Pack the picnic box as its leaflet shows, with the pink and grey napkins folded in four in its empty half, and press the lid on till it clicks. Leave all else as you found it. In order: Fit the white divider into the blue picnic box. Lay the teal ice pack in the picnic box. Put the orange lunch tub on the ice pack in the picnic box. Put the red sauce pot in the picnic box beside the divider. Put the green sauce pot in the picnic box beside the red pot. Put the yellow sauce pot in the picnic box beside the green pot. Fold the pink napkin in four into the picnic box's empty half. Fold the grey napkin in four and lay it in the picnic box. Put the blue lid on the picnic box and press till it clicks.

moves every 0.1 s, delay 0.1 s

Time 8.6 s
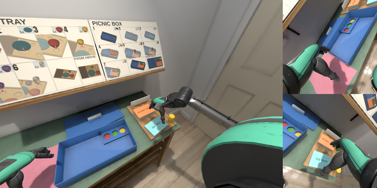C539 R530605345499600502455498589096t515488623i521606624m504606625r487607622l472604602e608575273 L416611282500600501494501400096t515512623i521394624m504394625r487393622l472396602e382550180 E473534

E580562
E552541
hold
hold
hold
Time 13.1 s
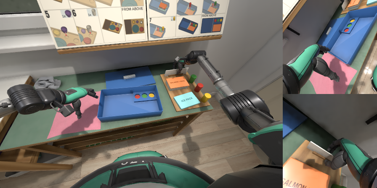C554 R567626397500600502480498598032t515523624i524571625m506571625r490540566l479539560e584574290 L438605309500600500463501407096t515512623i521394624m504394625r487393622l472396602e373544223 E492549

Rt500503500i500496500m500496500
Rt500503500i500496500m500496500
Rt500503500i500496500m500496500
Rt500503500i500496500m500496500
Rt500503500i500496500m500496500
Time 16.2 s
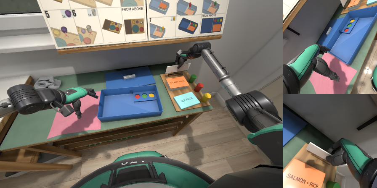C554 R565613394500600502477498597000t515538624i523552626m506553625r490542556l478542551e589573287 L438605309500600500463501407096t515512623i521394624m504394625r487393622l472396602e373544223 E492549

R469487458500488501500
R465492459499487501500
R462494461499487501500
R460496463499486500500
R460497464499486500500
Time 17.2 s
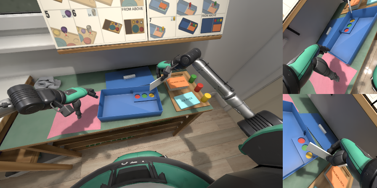C554 R527606354500600501436499577000t515538624i523552626m506553625r490542556l478542551e596580273 L438605309500600500463501407096t515512623i521394624m504394625r487393622l472396602e373544223 E492549

R459498469500485501500
R460500473499483500500
R460500477499481500500
R460501479500481501500
R460501479500481501500
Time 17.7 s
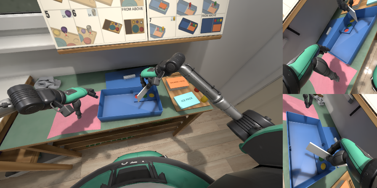C554 R506605338499600501417499555000t515538624i523552626m506553625r490542556l478542551e590583276 L438605309500600501463501407096t515512623i521394624m504394625r487393622l472396602e373544223 E492549

R460502479500481500500
R463501481500482500500t501515495m499492496r500501500
R476501488499489501500
hold
hold
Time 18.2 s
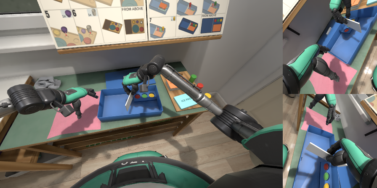C554 R487606329499600500404499528000t514538624i523552626m505553625r490543556l478542551e579585281 L438605309500600500463501407096t515512623i521394624m504394625r487393622l472396602e373544223 E492549

hold
hold
R501508500502502502500
R502516501503504504500
R502518500502502504500
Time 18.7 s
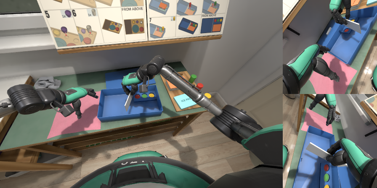C554 R487608329497600501404497528000t514538624i523552626m505553625r490543556l478542551e579585280 L438605309500600500463501407096t515512623i521394624m504394625r487393622l472396602e373544223 E492549

R501514500501497502500
R500509500500490500500
R500505500500485500500
R500502500500489500500
hold
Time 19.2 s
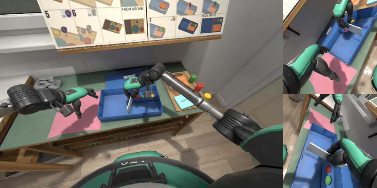C554 R487614329494600502402493518000t514538624i523552626m505553625r490543556l478542551e581586278 L438605309500600501463501407096t515512623i521394624m504394625r487393622l472396602e373544223 E492549

hold
hold
hold
R499501500500493500500
R499502500499486499500
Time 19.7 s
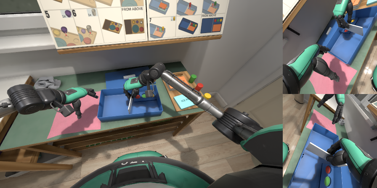C554 R487614329494600502401494515000t514538624i523552626m505553625r490543556l478542551e581586279 L438605309500600501463501407096t515512623i521394624m504394625r487393622l472396602e373544223 E492549

R500502500499484499500
R500502500500485500500
R500501500500490500500
hold
hold
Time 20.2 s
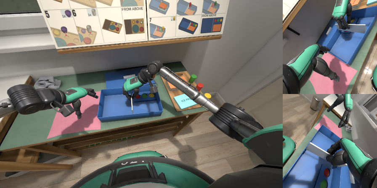C554 R487616329495600500401495491000t514538624i523552626m505553625r490543556l478542551e578584283 L438605309500600500463501407096t515512623i521394624m504394625r487393622l472396602e373544223 E492549

hold
R501500499
hold
R501500500
hold
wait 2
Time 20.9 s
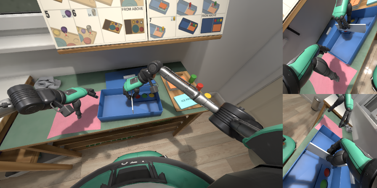C554 R488616329495600500401495490000t514538624i523552626m505553625r490543556l478542551e578584283 L438605309500600500463501407096t515512623i521394624m504394625r487393622l472396602e373544223 E492549

R501499500
hold
hold
R500499500
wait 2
R500502500
R500505500
R500505499
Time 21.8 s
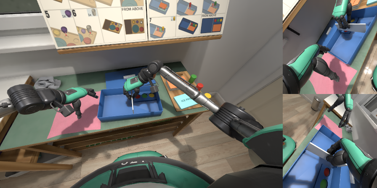C554 R488616329495600500401495491000t514538624i523552626m505553625r490543556l478542551e578584283 L438605309500600500463501407096t515512623i521394624m504394625r487393622l472396602e373544223 E492549

hold
hold
hold
R501497500
R501494500
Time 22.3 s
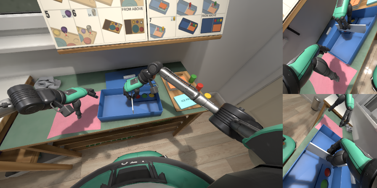C554 R488617329495600500401495491000t514538624i523552626m505553625r490543556l478542551e578584283 L438605309500600501463501407096t515512623i521394624m504394625r487393622l472396602e373544223 E492549

hold
hold
R500499500
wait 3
R499500500
R499501501
hold
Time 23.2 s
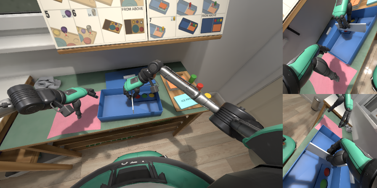C554 R488615329495600500401495491000t514538624i523552626m505553625r490543556l478542551e578584283 L438605309500600500463501407096t515512623i521394624m504394625r487393622l472396602e373544223 E492549

hold
hold
R500502500
R500505500
hold
hold
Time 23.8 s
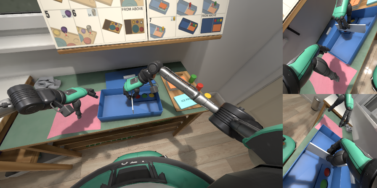C554 R488617329495600500401495491000t514538624i523552626m505553625r490543556l478542551e578584283 L438605309500600501463501407096t515512623i521394624m504394625r487393622l472396602e373544223 E492549

hold
R500497500
R500495500
hold
R500498500m500491495
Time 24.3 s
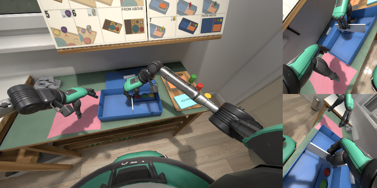C554 R488616329495600500401495490000t514538624i523552626m505553625r490543556l478542551e578584283 L438605309500600500463501407096t515512623i521394624m504394625r487393622l472396602e373544223 E492549

hold
hold
R500499499501500500500
R500499499502500500500
hold
R501500499
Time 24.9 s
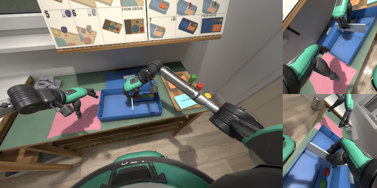C554 R488616329495600501401495490000t514538624i523552625m505552625r490543556l478542551e578584283 L438605309500600500463501407096t515512623i521394624m504394625r487393622l472396602e373544223 E492549

hold
hold
R500501500
R500503500
R500505500
R500504500
